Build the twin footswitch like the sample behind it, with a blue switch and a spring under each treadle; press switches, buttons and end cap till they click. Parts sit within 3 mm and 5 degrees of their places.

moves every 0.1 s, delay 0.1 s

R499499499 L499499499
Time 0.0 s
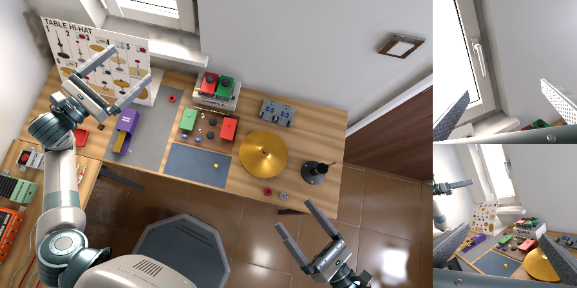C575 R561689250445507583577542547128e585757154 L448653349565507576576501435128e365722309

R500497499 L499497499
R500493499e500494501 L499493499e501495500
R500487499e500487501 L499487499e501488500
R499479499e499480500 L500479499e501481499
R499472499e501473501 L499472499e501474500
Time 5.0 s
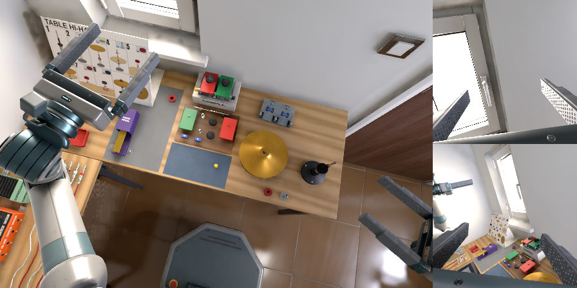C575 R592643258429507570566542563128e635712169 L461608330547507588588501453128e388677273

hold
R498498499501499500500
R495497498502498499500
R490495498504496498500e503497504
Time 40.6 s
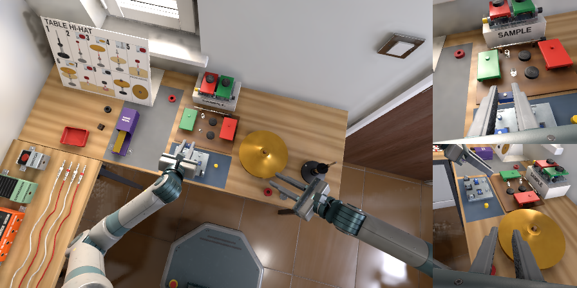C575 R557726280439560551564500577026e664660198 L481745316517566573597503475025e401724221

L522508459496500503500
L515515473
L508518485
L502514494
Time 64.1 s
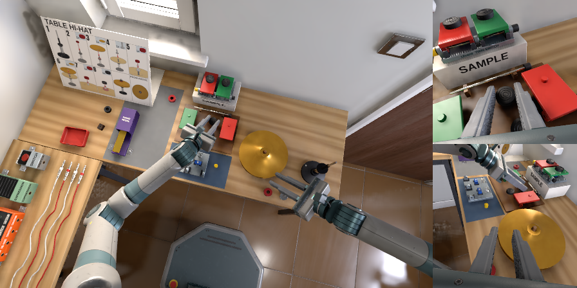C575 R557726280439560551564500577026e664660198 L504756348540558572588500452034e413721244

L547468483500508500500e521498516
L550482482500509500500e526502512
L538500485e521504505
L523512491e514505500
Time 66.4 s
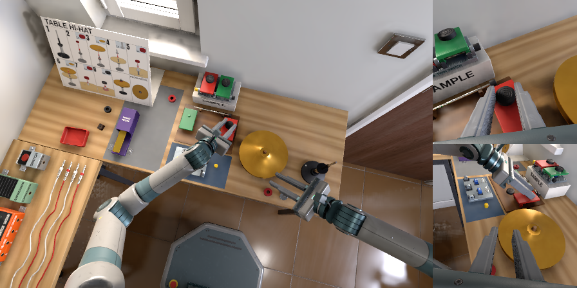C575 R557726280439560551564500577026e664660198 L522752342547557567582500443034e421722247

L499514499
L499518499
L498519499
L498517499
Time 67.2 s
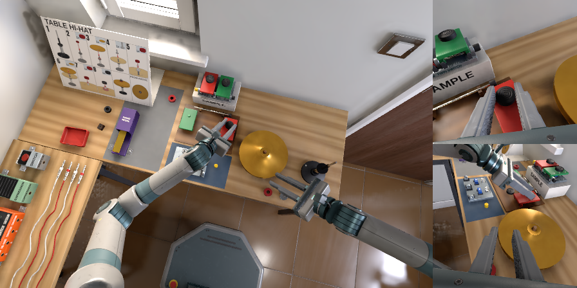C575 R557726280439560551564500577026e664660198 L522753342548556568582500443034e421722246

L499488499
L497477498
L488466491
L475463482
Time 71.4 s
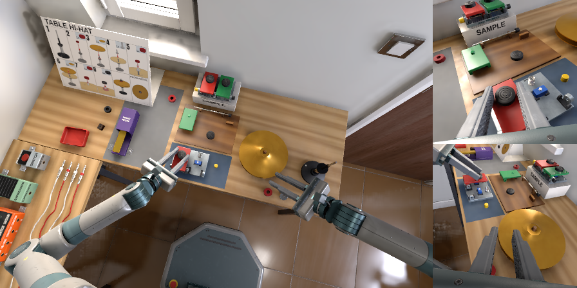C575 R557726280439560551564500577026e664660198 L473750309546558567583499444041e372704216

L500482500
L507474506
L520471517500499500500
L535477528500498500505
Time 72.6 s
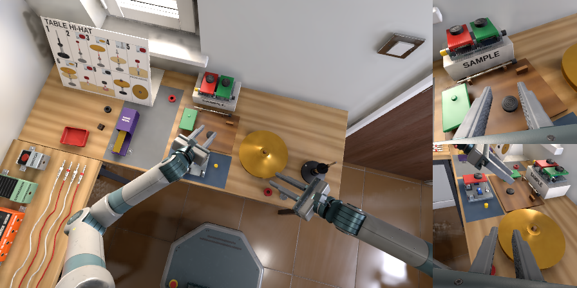C575 R557726280439560551564500577026e664660198 L499745331542560569585500448046e401718238

L502512501
hold
hold
hold
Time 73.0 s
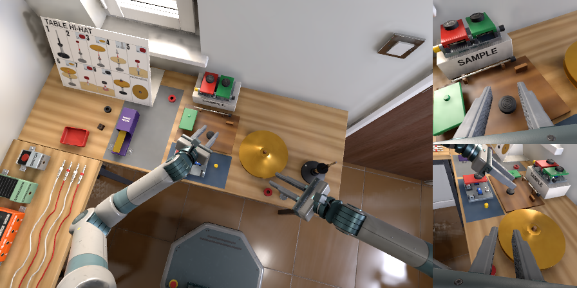C575 R557726280439560551564500577026e664660198 L502750333541560569586500448046e404720238

hold
L499505499
L499511499e504504494
L499517499
L499519500
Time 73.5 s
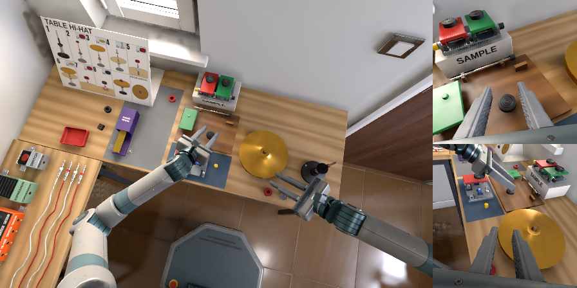C575 R557726280439560551564500577026e664660198 L502752333541560569586500448046e404720238

L499518500
L499514500
L500509499
L500505499
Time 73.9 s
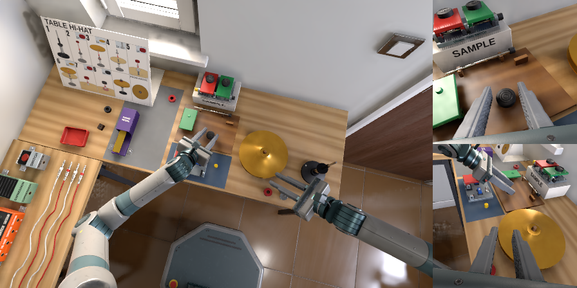C575 R557726280439560551564500577026e664660198 L502757333541560569586500448046e405721236

L500503499
L499501499
hold
hold
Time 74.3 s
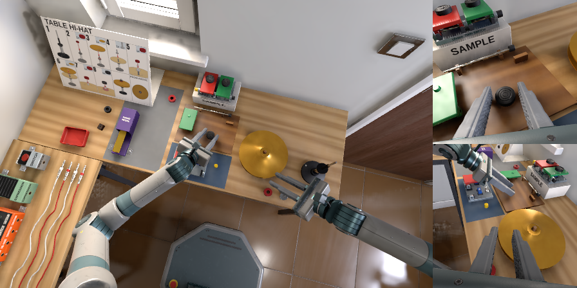C575 R557726280439560551564500577026e664660198 L502759333541560569586500448046e406722235

L499499499500500500460
L500499499500500500460
L500499499500500500465
hold
L499497499
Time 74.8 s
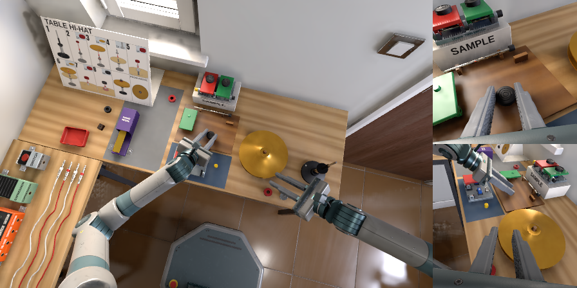C575 R557726280439560551564500577026e664660198 L502759333541560569586500448034e406722235

L499486500
L496474502
L485464512e485485517
L470462524e475476523
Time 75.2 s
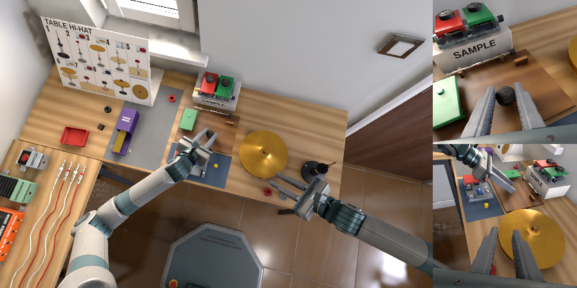C575 R557726280439560551564500577026e664660198 L501755333541560569586500448034e405721236

L456467536500501500500e466468526
L447474544e462462526
L447486544e465464522
L453496539500501499500
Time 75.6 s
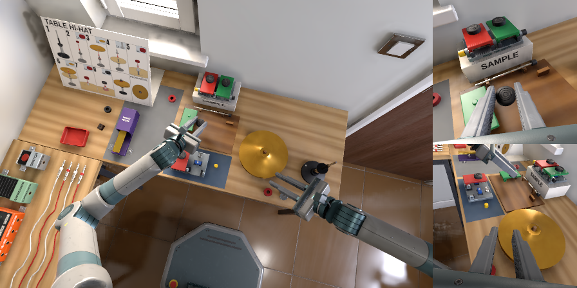C575 R557726280439560551564500577026e664660198 L489745344542560568585500448034e396713243

L467508527e481478512
L481516515e489485509
L491515506e495492506
hold
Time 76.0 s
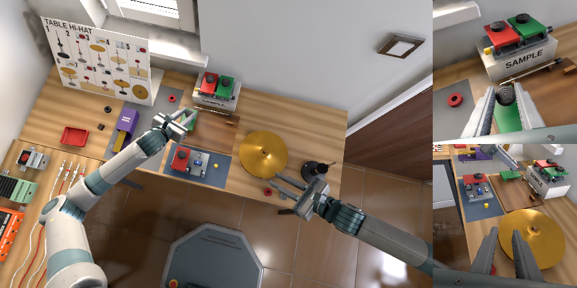C575 R557726280439560551564500577026e664660198 L479748352543559568585499447034e389704248

hold
hold
hold
L500502499
L500504499
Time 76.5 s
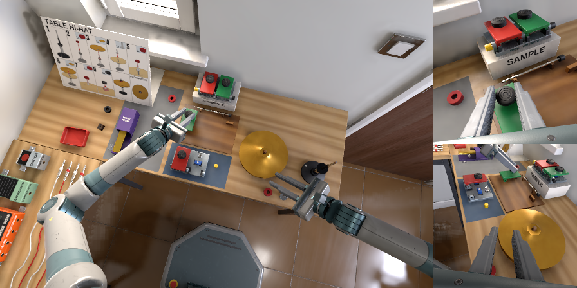C575 R557726280439560551564500577026e664660198 L479749353543559568585500447034e388703248

L500506499
L500506499
L500506499
L500505499
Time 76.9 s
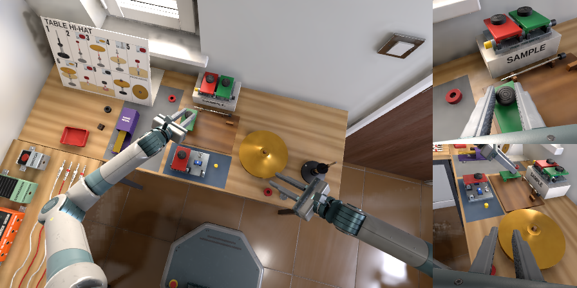C575 R557726280439560551564500577026e664660198 L479751353543559568585500447034e388704248

hold
hold
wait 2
L500505499
L500510499500500501500
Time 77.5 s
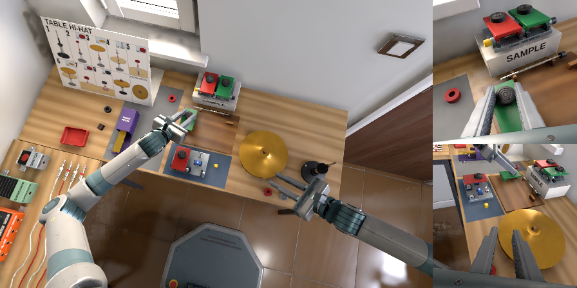C575 R557726280439560551564500577026e664660198 L479752353543559568585500447034e389705248

L500514499
L499518498
L499519498
L499517499
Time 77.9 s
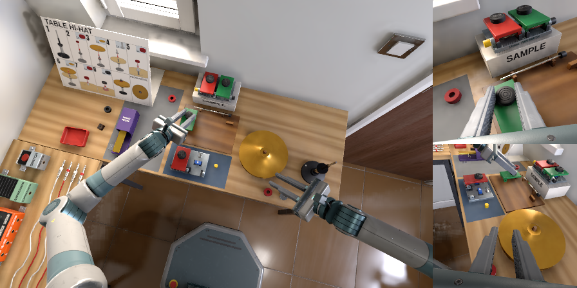C575 R557726279439560551564500577026e664660198 L479753353543558569585501447034e389705247

L499512499
L499506499
L499502499
L500498499
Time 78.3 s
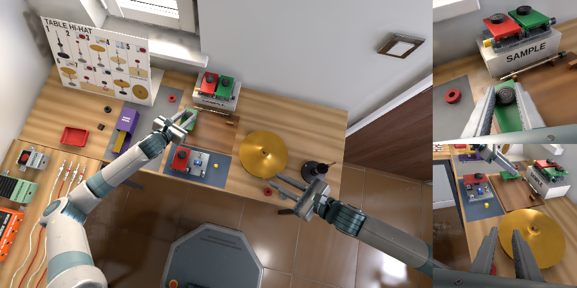C575 R557726279439560551564500577026e664660198 L479753353543557570585501447034e389705247

L500487499
L500475496499500500500e495492505
L503463485e491492499
L506460469500500499500
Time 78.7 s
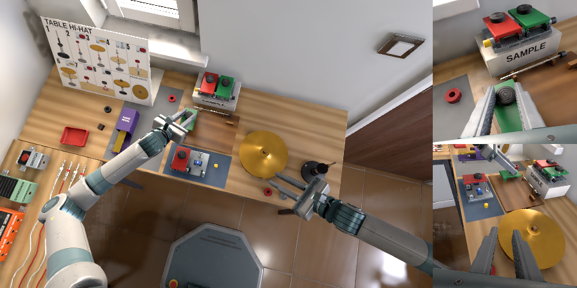C575 R557726280439560551564500577026e664660198 L479751353542560568585500447034e388704249

L511465451
L514472439500500498500
L516479432500500498500e491511469
L517483428500500497500e494514466
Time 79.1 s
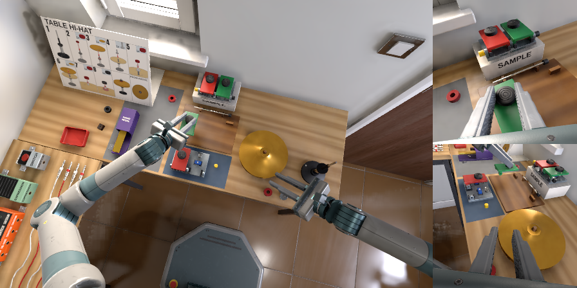C575 R557726280439560551564500577026e664660198 L481740341542560568585500447034e384703244

L517487428e497517464
L517490429500500498500e500517464
L515496436499500498500e502517465
L513503446
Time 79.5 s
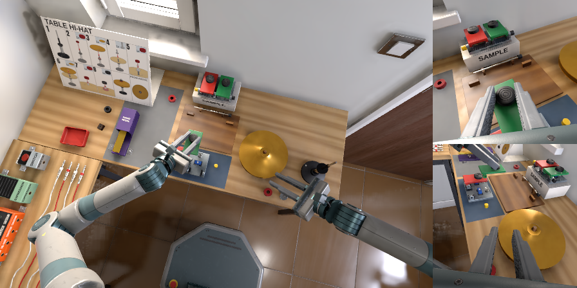C575 R557726280439560551564500577026e664660198 L486736319544559568585498447034e382707234

L508512463
L505517479
L502515490
hold
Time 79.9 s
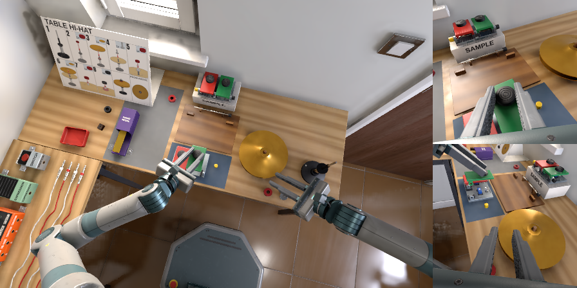C575 R557726280439560551564500577026e664660198 L489737306544559568585496448034e383711225

hold
hold
hold
L499500499
L499502500501500499500
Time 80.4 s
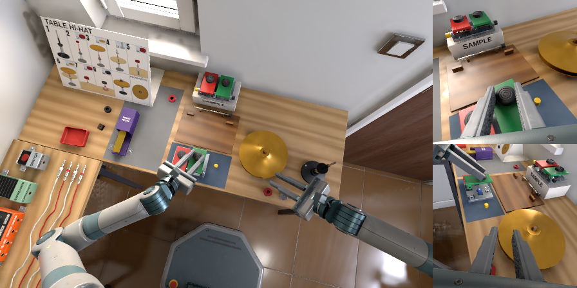C575 R557726280439560551564500577026e664660198 L489740305545559567585496447034e383712223

L499506500
L499509499
L500512499
L500513498
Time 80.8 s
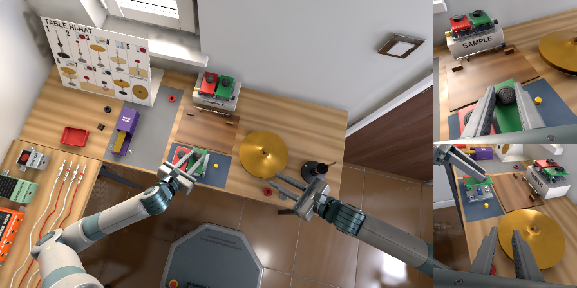C575 R557726280439560551564500577026e664660198 L489742305545558568585496447034e383712222

L500511499
L499509499
L498506500
hold
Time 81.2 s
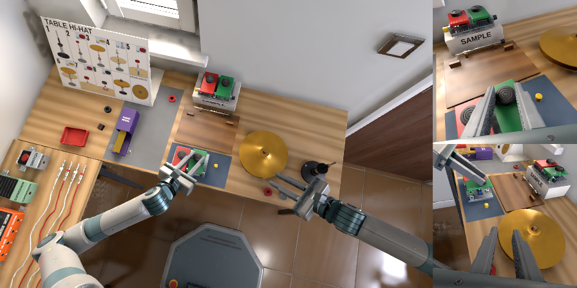C575 R557726280439560551564500577026e664660198 L489746305545558568585496447034e383713221

L499503499500500502500
L499504499501500504500
L500506499501500504500
L501507499501500503500
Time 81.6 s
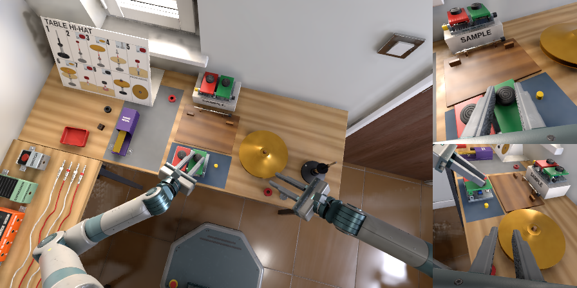C575 R557726280439560551564500577026e664660198 L489747305544559568585497447034e384713220

L501508499
L501507499500500501500
L500505499
hold
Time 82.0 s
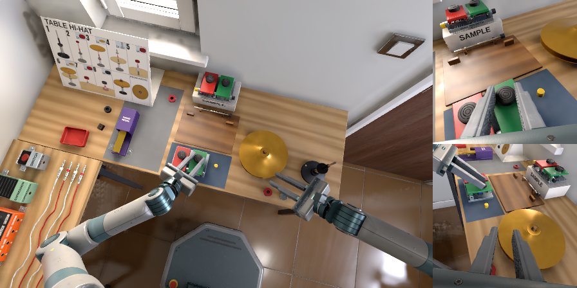C575 R557726280439560551564500577026e664660198 L489750305543559568585500447034e385714220

hold
hold
L500500499500500500510
L500500499500500500507
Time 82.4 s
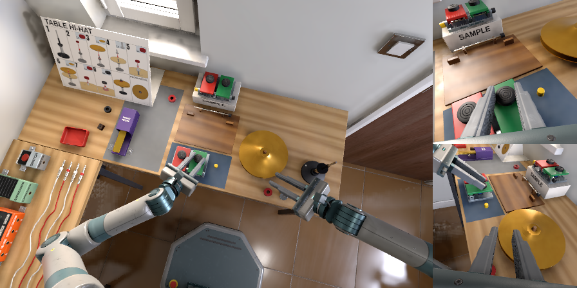C575 R557726280439560551564500577026e664660198 L489750305542559568585500447034e385714220

hold
hold
R496499505501500500495e498498509 L499493499
R491500515501499500500e494494523 L499484499e500499504
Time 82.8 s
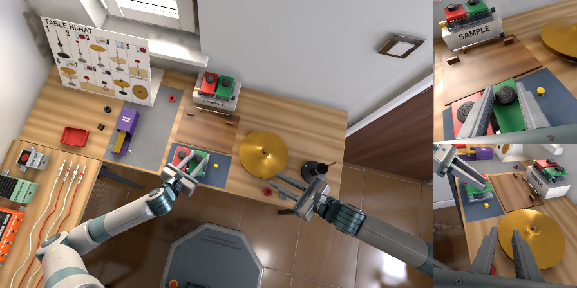C575 R557726280439560551564500577026e664660198 L490750305542559568585500447041e385715220

R484501530501497500500e487487544 L505472498500498500500
R476502544501494501500e479475565 L514465495499495501500
R471504555501492501500e469462582 L527464491498491501484
R468504562501490502500 L539468487497488501500
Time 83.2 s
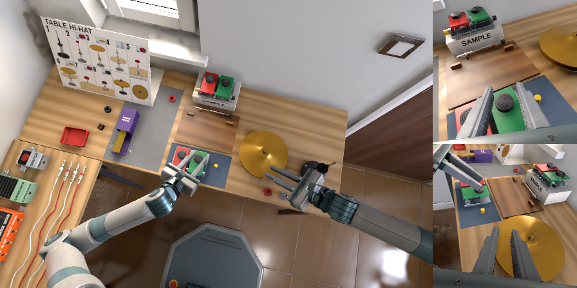C575 R552727289436559550562500579021e661657208 L492743304540560569586500450041e387716221

R467504565501488502500 L543479485497487501500
R467504566501487502500 L540493485498488501500
R466503567502486502500 L530506488498491501500
R466503568502486502500e419462578 L517515493e531512495
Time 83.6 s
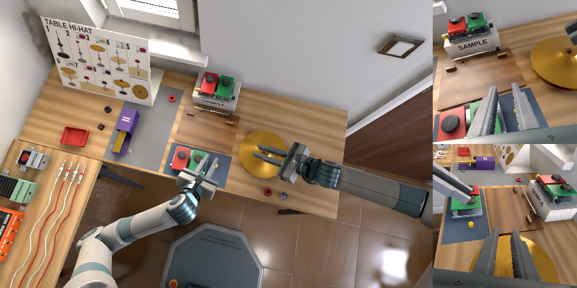C575 R542729309429556541551501586021e648643235 L504737300531562572592500461025e408727223

R465503568502486502500e418480566 L507515496e512505491
R464503567502486502500e421502554
R464505564502487501500e427519542 L500505498
R466507561502488501500e432536532
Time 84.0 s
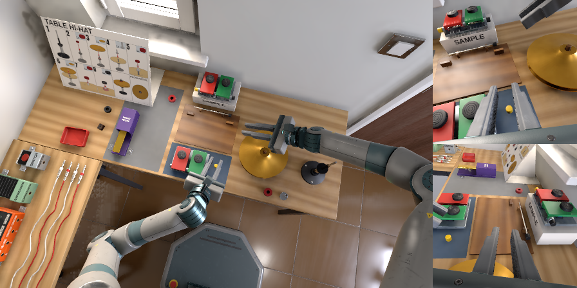C575 R532730330421554531537501593021e624634258 L507741299528563573593500464025e415730220

R469510557502490501500e435548524
R473514551501493501500e437557517 L500500499
R479518541501495501500e442560509
R487521526e455554503
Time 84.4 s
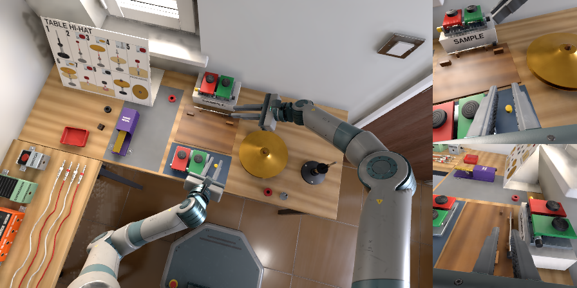C575 R522733348418552522526500597021e603646267 L507742299528563572593500464025e415730220

R495521513e471543498
R500516504
hold
hold
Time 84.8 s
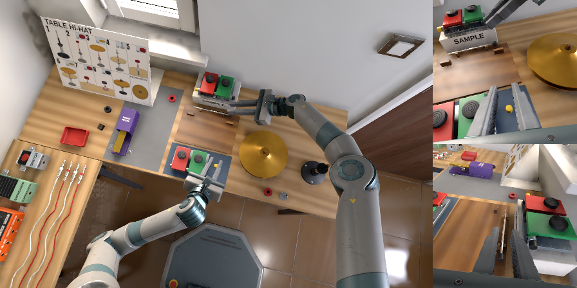C575 R520739353417552521524500597021e592659268 L507742299528563572593500464025e415730220

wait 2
R500499498500500500500
hold
R500500498 L500501499
R500506498e497511500 L500507499e501508502
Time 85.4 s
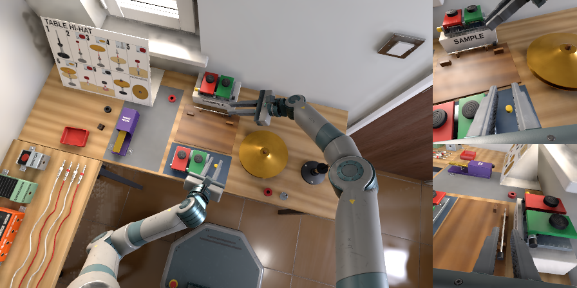C575 R520740353417552521525500597021e592660268 L507742299528563572593500464025e415730220

R500515498e497520500 L500516499e501517502
R500523498e497528500 L500524499e501525502
R501526499e497530500 L501526499e501528502
R501522499e497527500 L501522499e501525502
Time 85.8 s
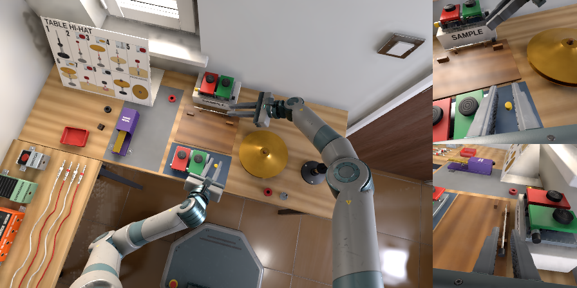C575 R520745353417552521525500597021e592664267 L507747299528563572593500464025e415734220

R501514499 L501514499e501517502
hold
hold
L500500499
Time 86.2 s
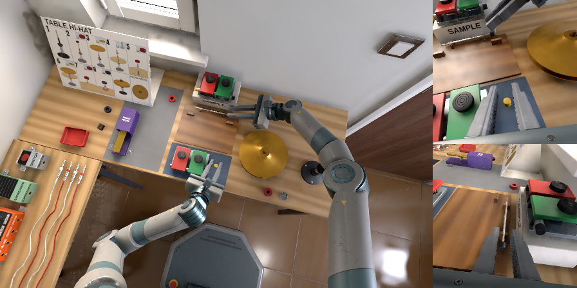C575 R520750353417552521525500597021e592670267 L507751299528563572593500464025e415740220

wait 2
R500504498 L500506499
R500509498 L500511499
R500514498 L500517499
R500516498 L500519499
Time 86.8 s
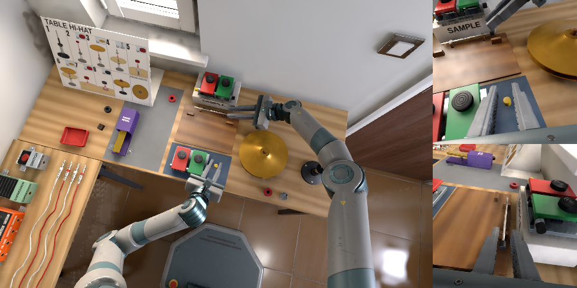C575 R520751353417552521525500597021e591671267 L507753299528563572593500464025e415740219

R499515498 L500518499
R499512498 L500515500
R500508498 L500510500
R500504498
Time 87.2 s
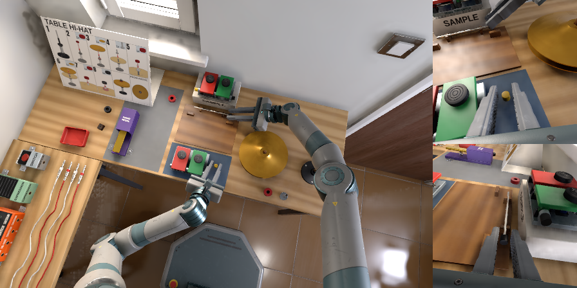C575 R520756353417552521525500597021e588677267 L507759299528563572593500464025e413740217

hold
hold
hold
hold
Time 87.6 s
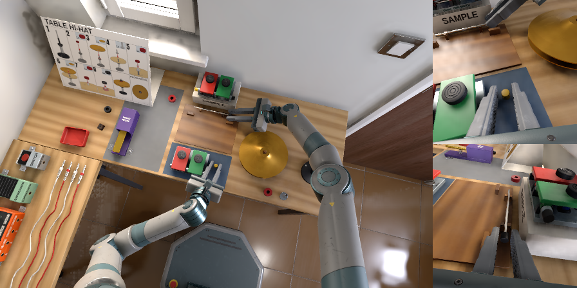C575 R520757353417552521525500597021e586678266 L507760299528563572593500464025e413740217

hold
R501499498
R502499498
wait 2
R501498497
hold
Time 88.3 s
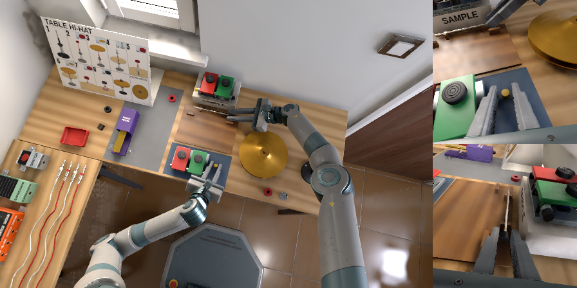C575 R521757353417552521525500597021e587678266 L507760299528563572593500464025e413740217

hold
hold
R500499498500500501479 L501500499500500500475
hold
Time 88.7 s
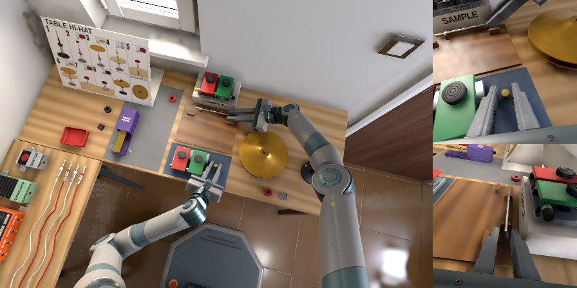C575 R521757353417552521525500597021e587678266 L507760299528563572593500464019e413740217

R500499498
R500498499500500500500
L500498499
L500488498
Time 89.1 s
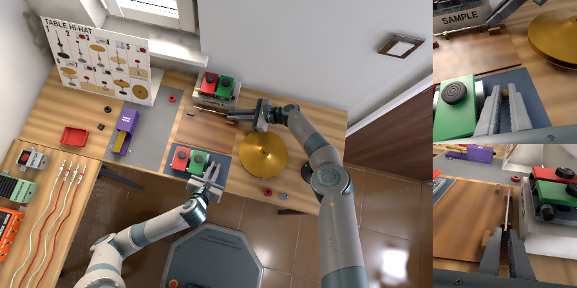C575 R521757353417551521525500597013e587679266 L507760299528563573593500464014e413740217

L500476499499499500500
L498465499496496497500e512502512
L495461499492493494500e517502514
L488463499488490490500e516502513
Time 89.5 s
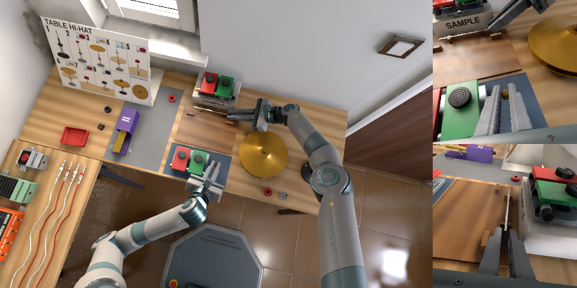C575 R521757353417551521525500597013e586679266 L507754299528564572594498466014e414740219

R501497498 L481467499485488488500
R500487498 L474473500483487486500
R500475497 L469478500482486486500
R498465489 L468485500483487487500
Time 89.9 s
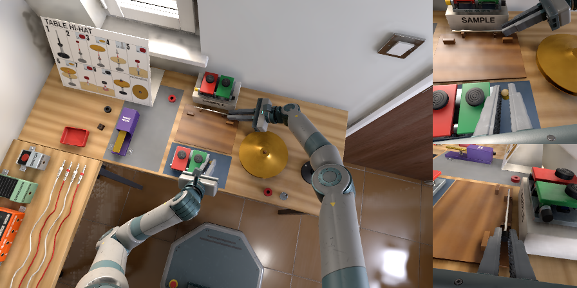C575 R520756353417551521525500597013e587678266 L501744299528571564596481479014e418741223

R497461479501499500500 L469489500485488488500
R495461468502499500500e547453497 L471492500486489489500e493498500
R495464455502499500500 L470494500486488489500
R495468444503499499500 L468496501485488488500
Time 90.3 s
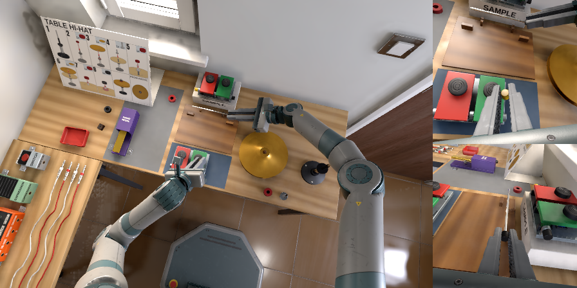C575 R519745348417551522525498597013e600666266 L491741300530577555594466495014e415739224

R497474433503499499500 L465498501484487487500
R499478427504499499500 L462500501483486486500e487497495
R503484423505499500500 L461501501483486486500e489497493
R507490421505499500500 L461503501482486486500e488497493
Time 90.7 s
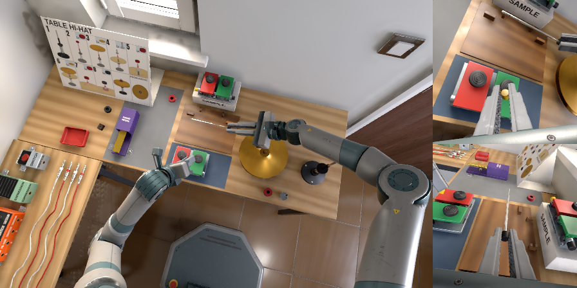C575 R518738329418552524525494597013e617654261 L481740301535582546588455515014e412738223

R512495421505498500500 L462504501482486486500e476490496
R516501422505498499500 L462506501482485486500e471488496
R521506425505499499500 L462507501482485486500e473489494
R526512428505499499500 L462508502482485486500e479492492
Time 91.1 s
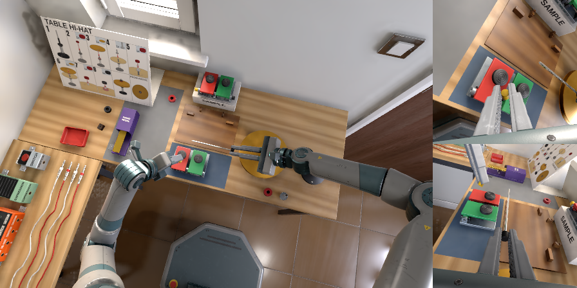C575 R521736308418551526524489596013e633653250 L470742301540584537578448534014e405736220

R532518432505499499500 L463509502482486486500e475488492
R537525438505499499500 L464511502482486486500e474488491
R541533447504499499500 L464512501483486486500
R542538457504499500500 L465513501483485486500
